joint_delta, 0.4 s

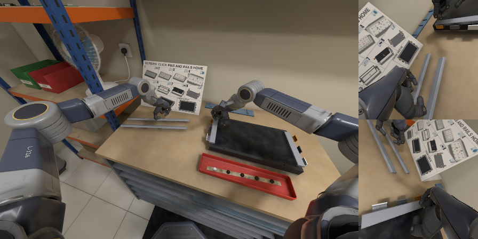R joints 51 95 -90 84 91 -63 8, 562 -227 74, -14 -6 -99, 89 43 -16, 18, tips 17 24 107, 17 70 108, 6 44 75, -10 41 66, -21 39 60. L joints 23 95 -95 61 101 -59 -10, 626 76 62, -9 10 -99, -69 71 14, 18, tips 17 -24 106, 17 -70 108, 6 -43 75, -10 -40 66, -21 -39 59. Torso joints 496. Base. Camera 118 -4 516, 73 -2 -68, -3 -100 0

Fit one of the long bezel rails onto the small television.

R306524461368459455692501t500500500i500500500m500500500r500499499l501500500 L510511475421483459587501t500501500i500500500m500500500r500500501l500500501 B500500500
